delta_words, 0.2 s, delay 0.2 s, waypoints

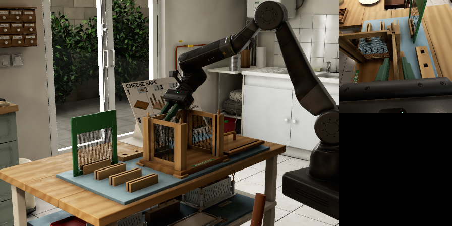R -19 358 1653, -53 64 -55, -72 0 69, 26. Base. Camera 535, 0 20 98, 100 0 0

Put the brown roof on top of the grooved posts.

R up 1 tipaway 0
